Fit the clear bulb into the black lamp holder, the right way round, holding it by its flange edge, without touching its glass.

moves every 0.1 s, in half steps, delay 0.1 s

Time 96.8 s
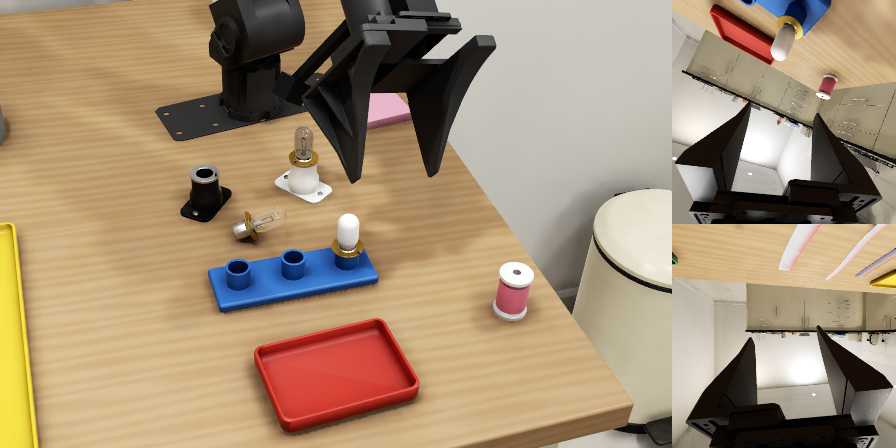C539 R374613360540557428583511555075 L515615412526554420586526545075

hold
L496500501504504497500
L492502503511510494500
L485502506521522489500
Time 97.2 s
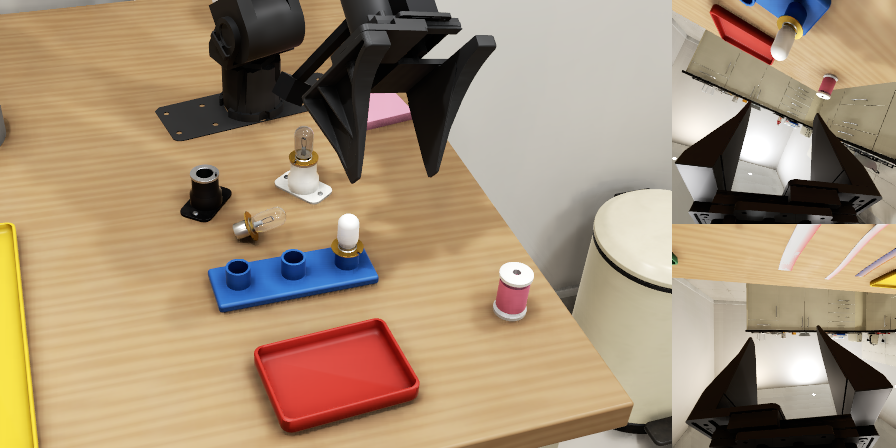C539 R374613360540557428583511555075 L515615412526554420586525545075

L481500507528532484500
L481498507533542479500
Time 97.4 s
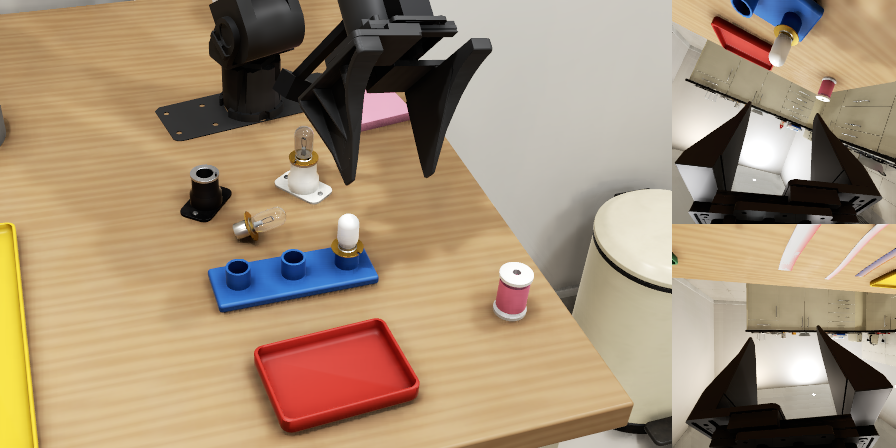C539 R374613360540557428583511555075 L514616412523558422589521542075

L479500507535548476500
L477502510535554476500
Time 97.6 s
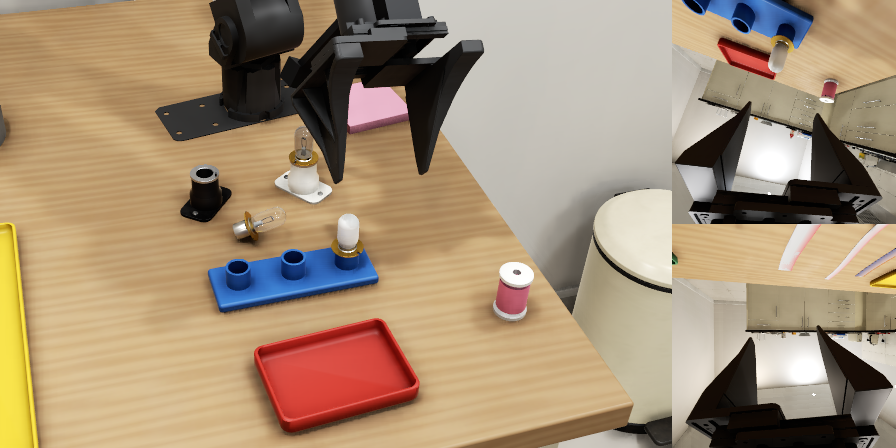C539 R374613360540557428583511555075 L512617413518564425594512533075

L475502510535558478500
L477500510533560481500
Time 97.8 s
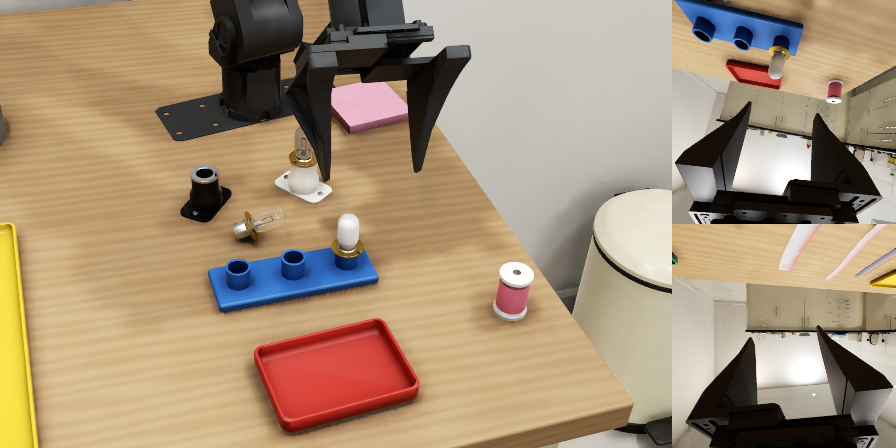C539 R374613360540557428583511555075 L510617414511570430598503519075

L479498507532560483500
L479500507528562486500
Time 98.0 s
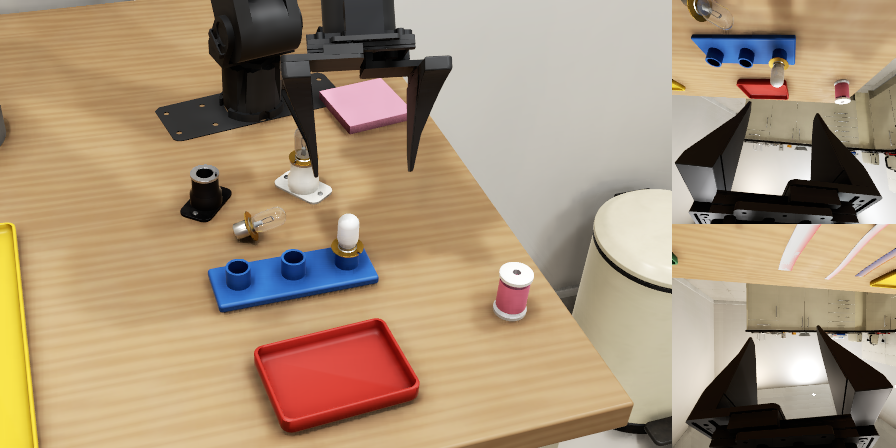C539 R374613360540557428583511555075 L508618415504577437600496502075

L479500505526564488500
L479500505525566490500
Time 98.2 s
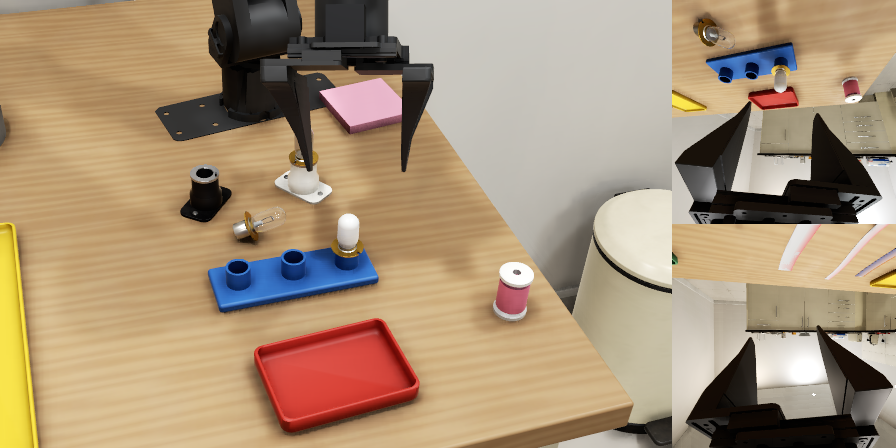C539 R374613360540557428583511555075 L507618416498583444598492484075

L479498505523566490500
L479498505521566493500
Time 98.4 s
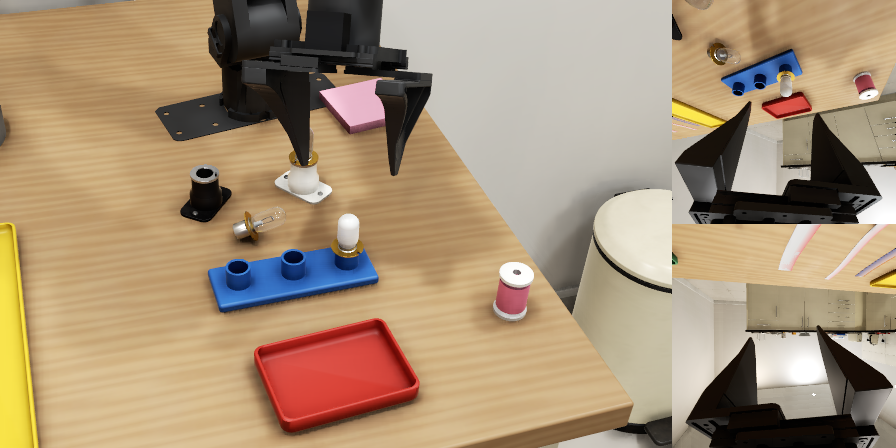C539 R374613360540557428583511555075 L505618417491587452593490465075

L479500507519568495500
L479500507518568499500
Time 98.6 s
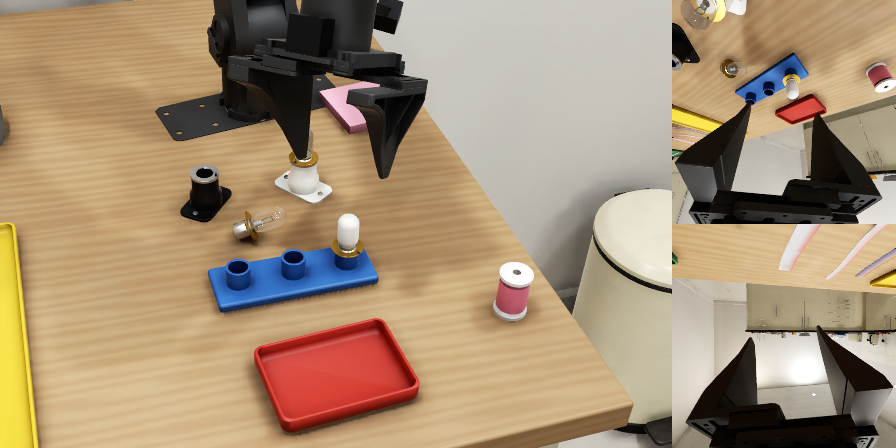C539 R374613360540557428583511555075 L503618418485590460584491447075

L479500507516570501500
L479500505515568504500
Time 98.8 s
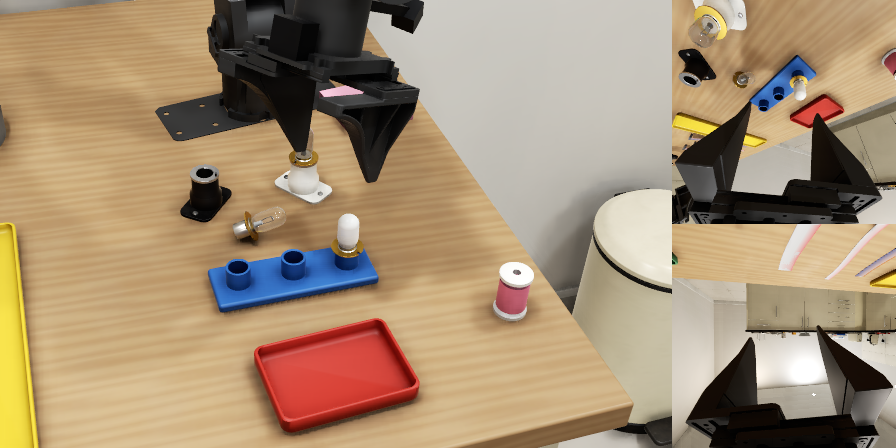C539 R374613360540557428583511555075 L502619419479593469572494431075

L477500506513570506500
L477502508511566508500
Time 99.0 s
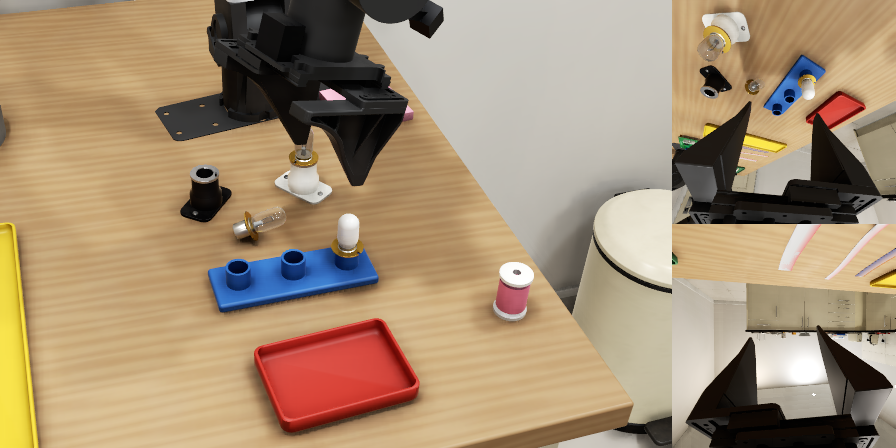C539 R374613360540557428583511555075 L500619420473594478557498418075

L477502506509562509500
L479502505507554509500
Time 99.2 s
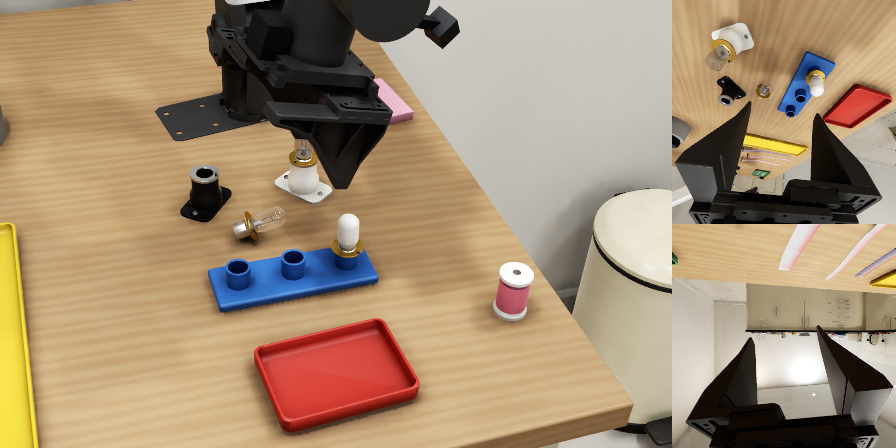C539 R374613360540557428583511555075 L498619421468594488540502408075

L480504503505546509500
L484504500505534509500
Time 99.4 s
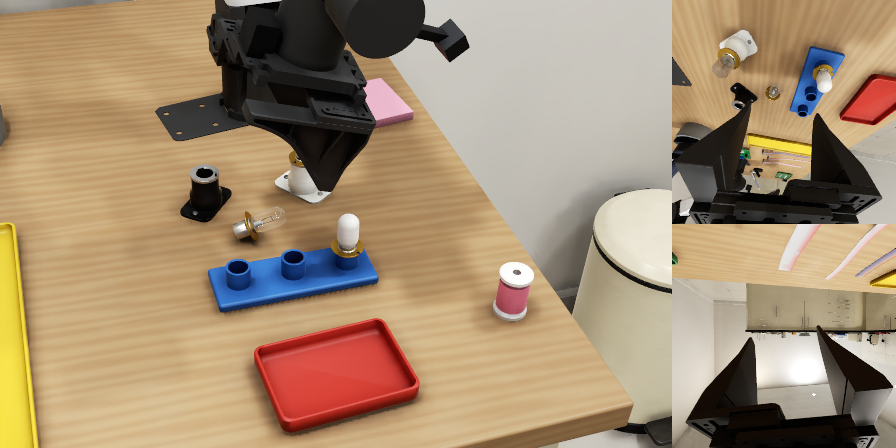C539 R374613360540557428583511555075 L497620422465594496524505403075

L488504498503524508500
L491502497501516506500
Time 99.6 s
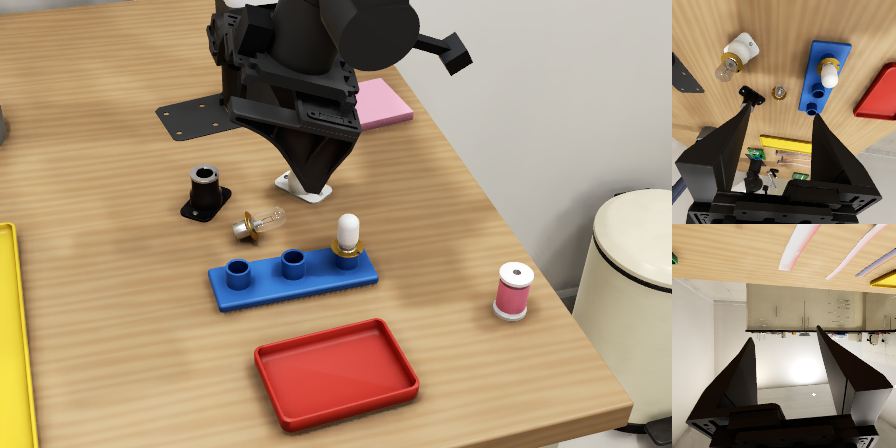C539 R374613360540557428583511555075 L496620422463593502513508401075

hold
hold
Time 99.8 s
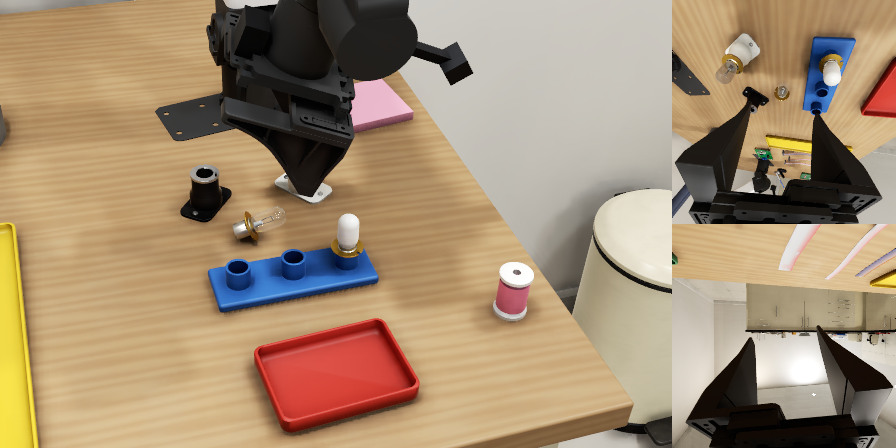C539 R374613360540557428583511555075 L495621422461592505508509401075

L495500495498502502471
L494510499497500505500
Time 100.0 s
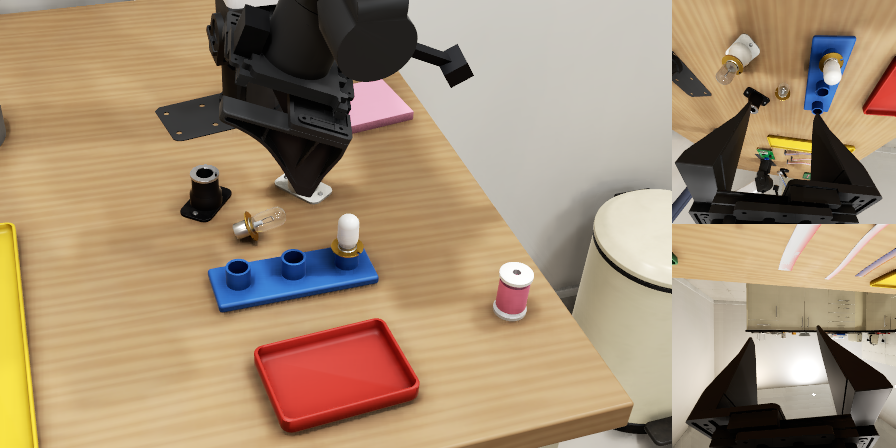C539 R374613360540557428583511555075 L495621422461592505507509401075

L488522502495500507500
L478542503490498516500
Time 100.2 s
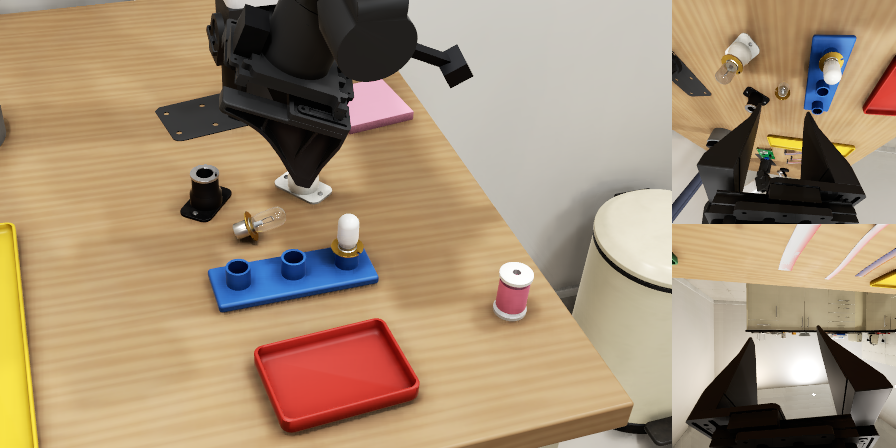C539 R374613360540557428583511555075 L495621422461592505507508401046

L468556505487498522500
L462562504488498524500
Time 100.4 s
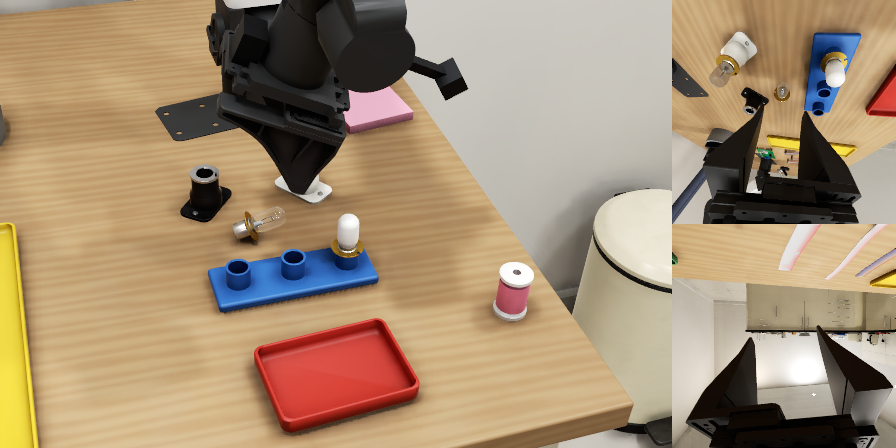C539 R374613360540557428583511555075 L493624422458591503507507400046

L456562503491498522500
L460554502496498515500
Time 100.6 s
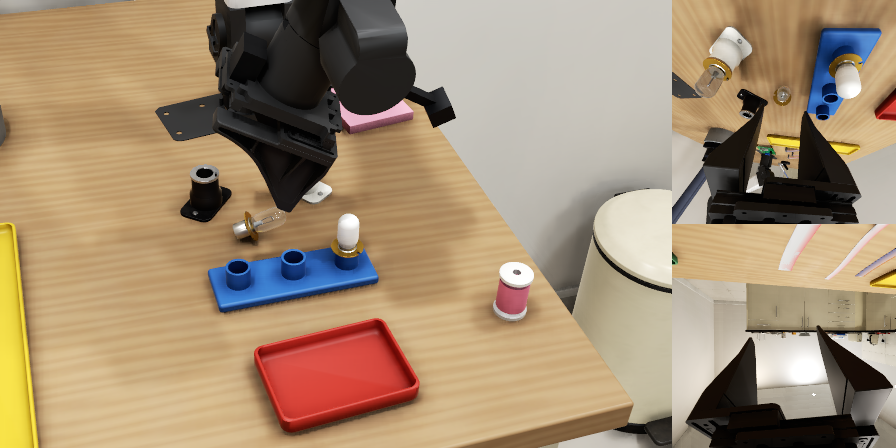C539 R374613360540557428583511555075 L490630423451587500507504400046

L466546501
L472536502
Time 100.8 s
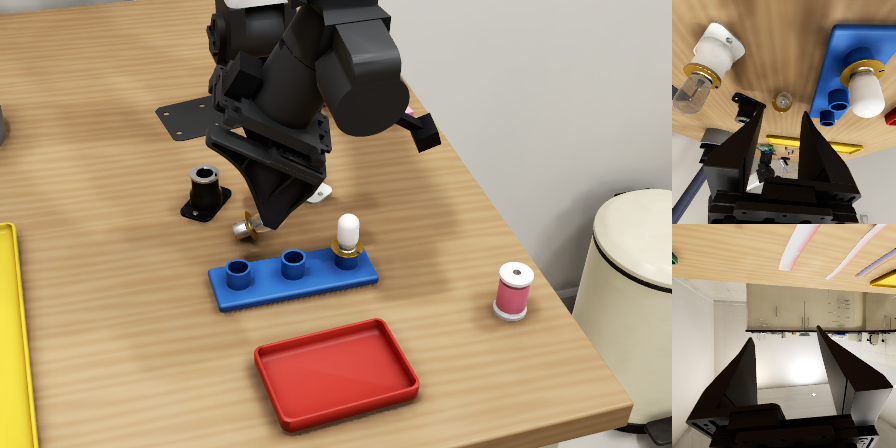C539 R374613360540557428583511555075 L487634423447585498508502400046

L478526503
L484518504
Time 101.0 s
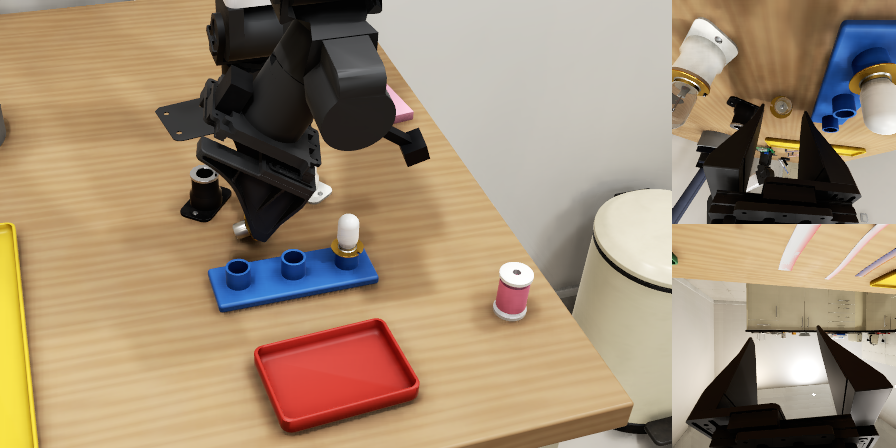C539 R374613360540557428583511555075 L485637423447585497508502400046

hold
L493508505
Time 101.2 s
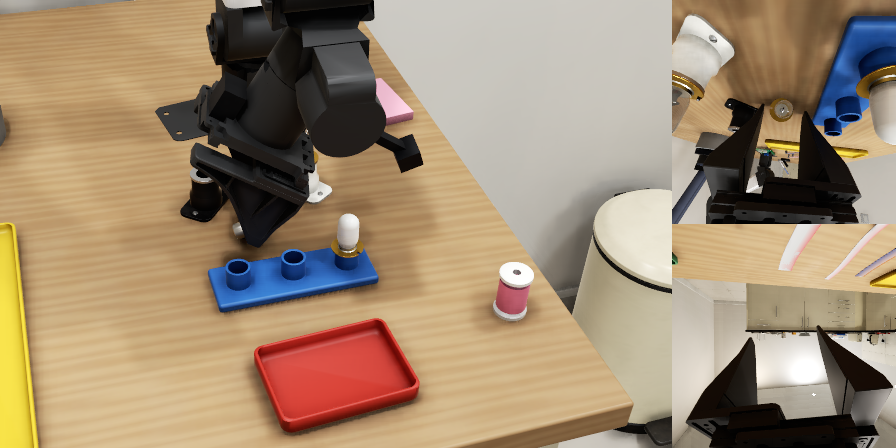C539 R374613360540557428583511555075 L484638423447585497508502400046

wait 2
L495504505504502501500
L495502507506502499500
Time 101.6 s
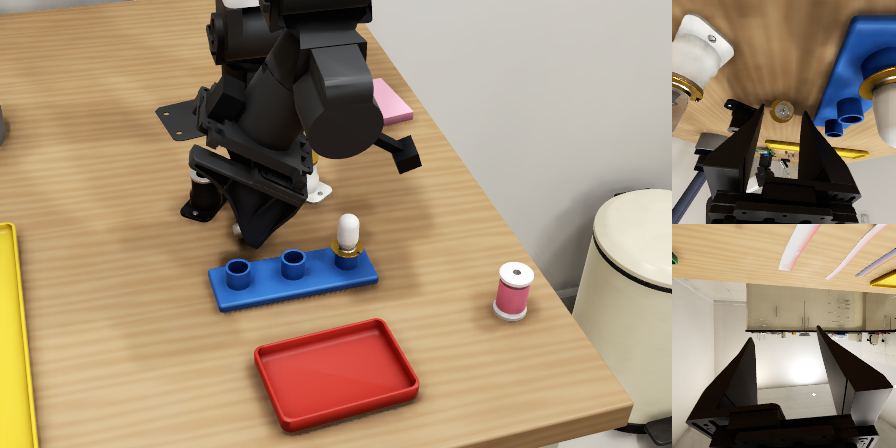C539 R374613360540557428583511555075 L484638423447585497508502400046

L495500507
hold
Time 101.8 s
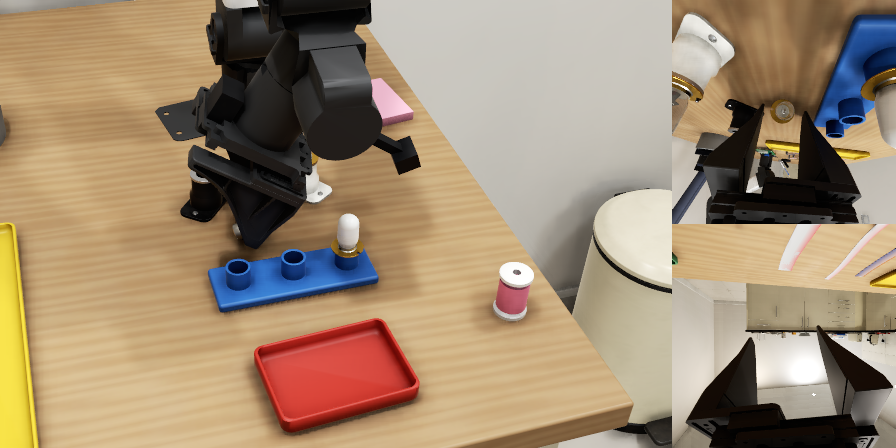C539 R374613360540557428583511555075 L483639423447585498507503400046

L500500502502500498500
hold
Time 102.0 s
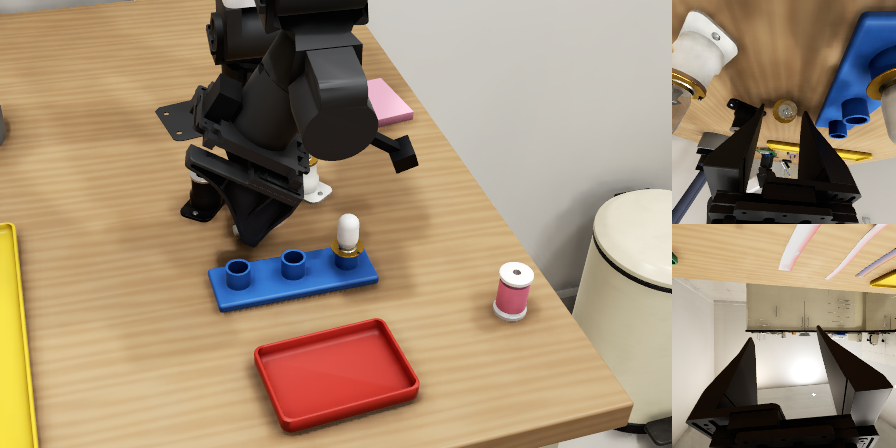C539 R374613360540557428583511555075 L483639424447585499507504400046

L500500500502500498497
L500500500500500500500
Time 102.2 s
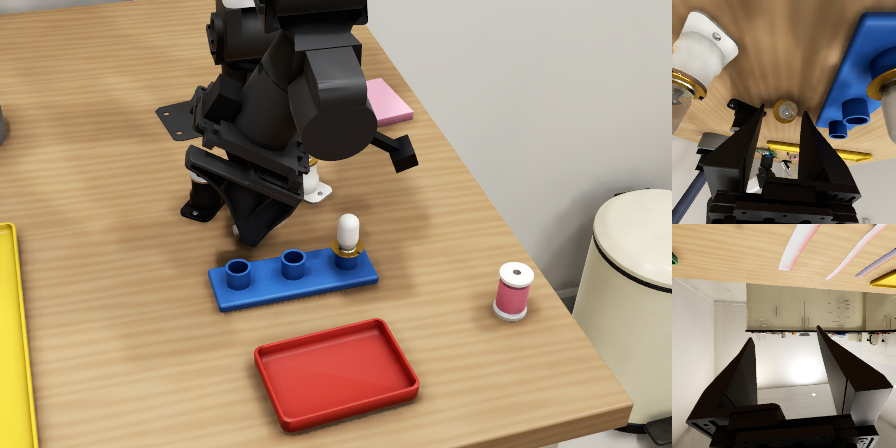C539 R374613360540557428583511555075 L483639424447585499507504400044

L500500498500500502497
hold
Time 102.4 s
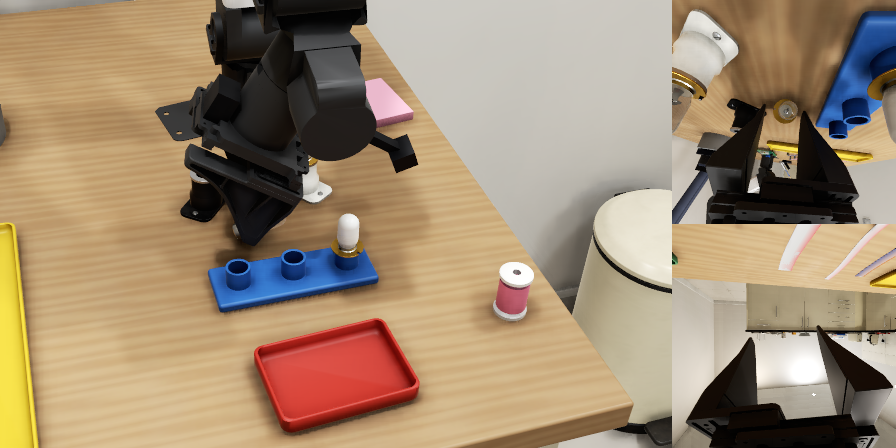C539 R374613360540557428583511555075 L483639424447585499507504400040

L498500498500500502497
hold
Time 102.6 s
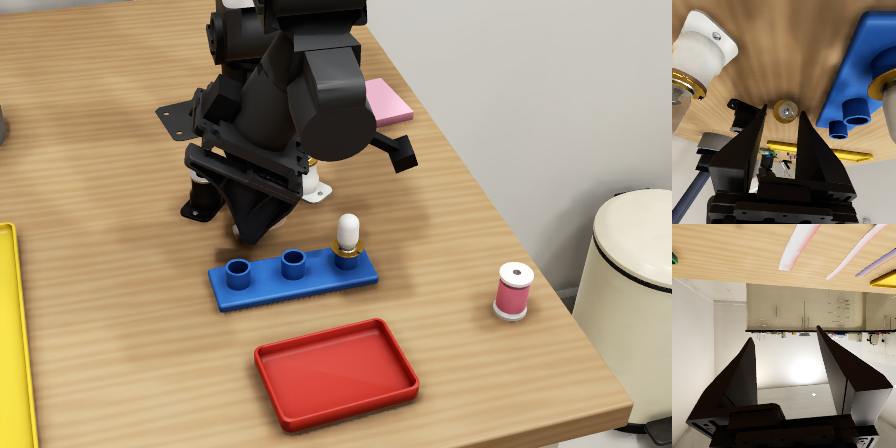C539 R374613360540557428583511555075 L483639424447585500507504400037

L500500498498500500497
hold
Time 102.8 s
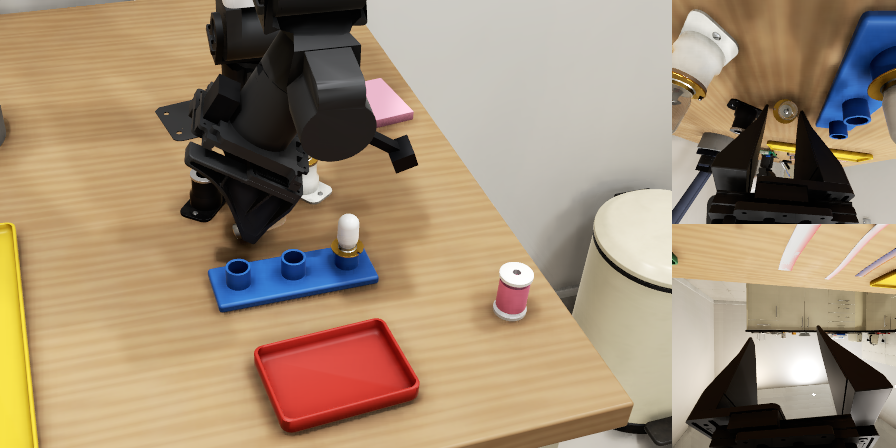C539 R374613360540557428583511555075 L483639424447585500507504400034

L500500498500500500497
hold
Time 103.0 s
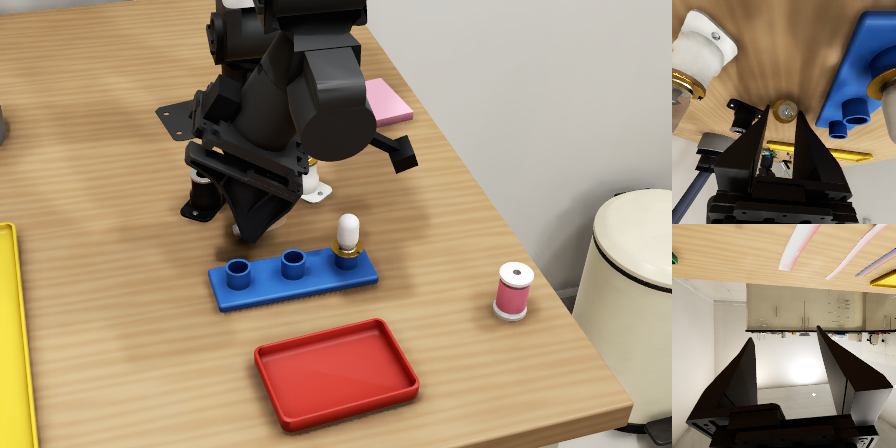C539 R374613360540557428583511555075 L483639423447585499507504400031

L500500500500500502497
hold
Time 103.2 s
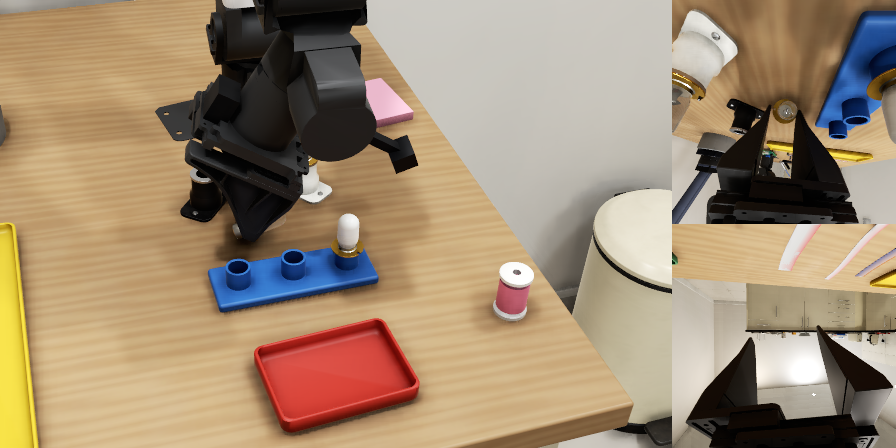C539 R374613360540557428583511555075 L483639424447585499507504400028

L498500498500500500497
hold
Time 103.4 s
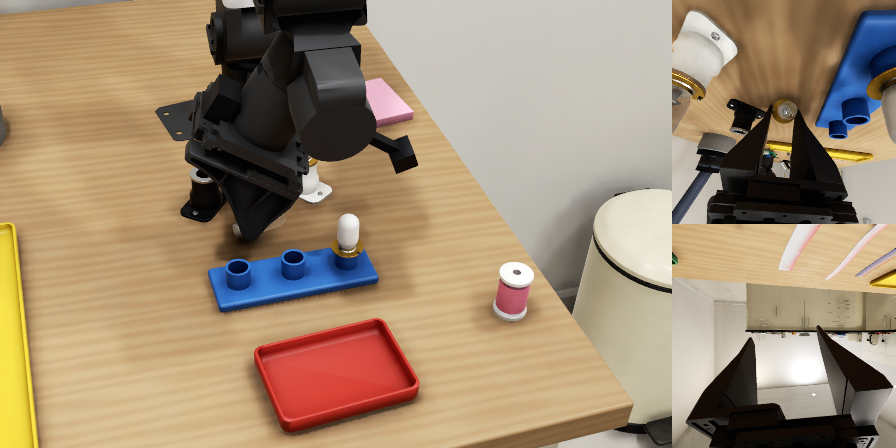C539 R374613360540557428583511555075 L483639424447585499507504400027

hold
L502488498499506496500
L503476495498512488500
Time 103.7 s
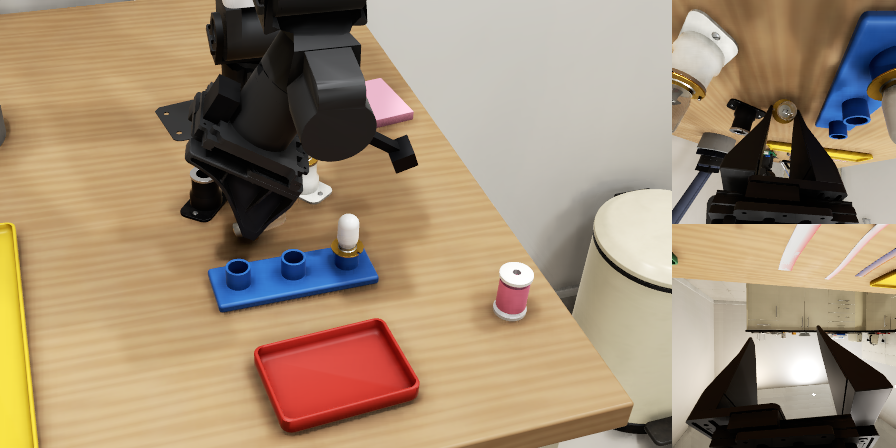C539 R374613360540557428583511555075 L483639424447585499507504400027

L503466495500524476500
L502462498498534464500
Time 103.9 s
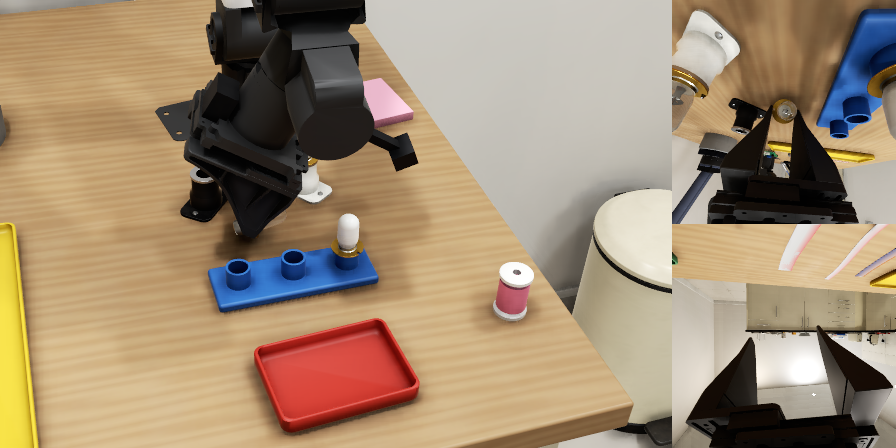C539 R374613360540557428583511555075 L483638424449586501505505400027

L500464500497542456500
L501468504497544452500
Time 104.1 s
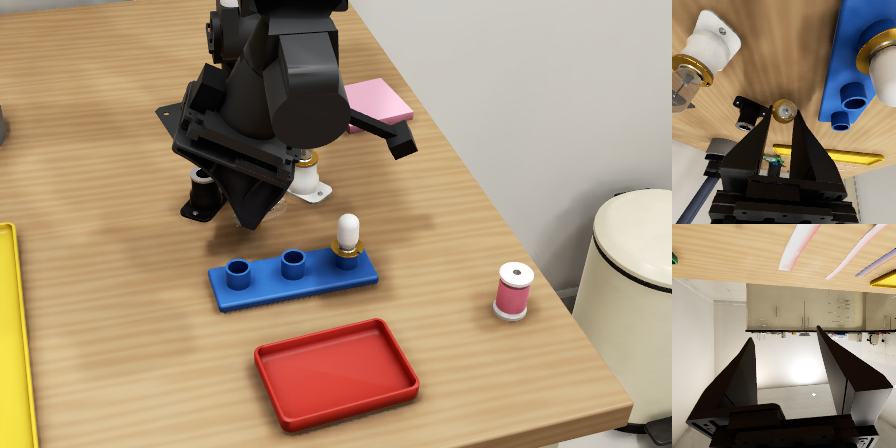C539 R374613360540557428583511555075 L483635424457590506496505400027

L500474510494544450500
L498478514490544451500
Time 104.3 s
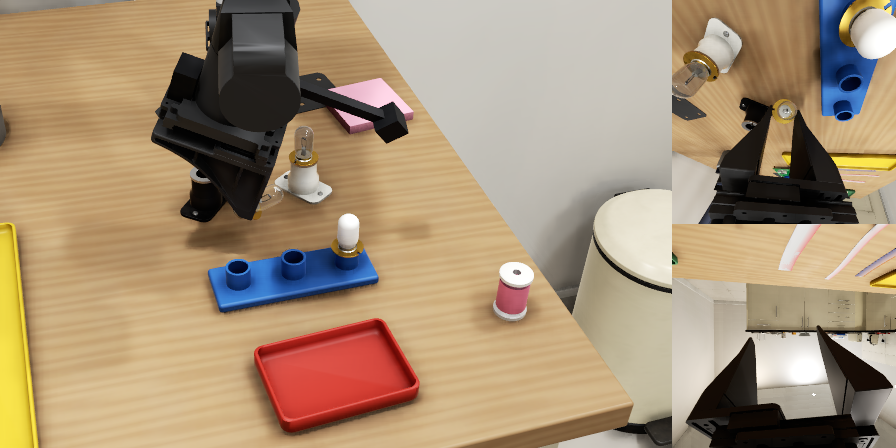C539 R374613360540557428583511555075 L483633424471595510484506401028

L498480514486544452500
L497482517484544452500
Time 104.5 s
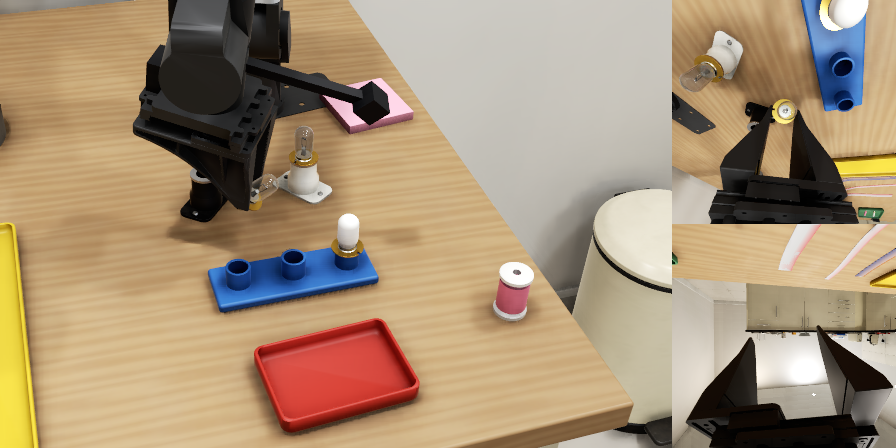C539 R374613360540557428583511555075 L483631425486599510472506404027

L496484515480542452500
L496482511475542455500
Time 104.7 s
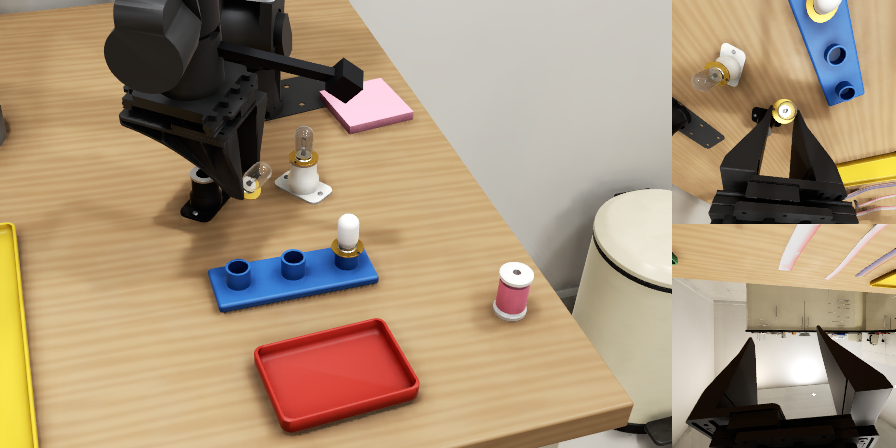C539 R374613360540557428583511555075 L482629426502600507460507409027

L493482509469542458500
L491482507466542461500
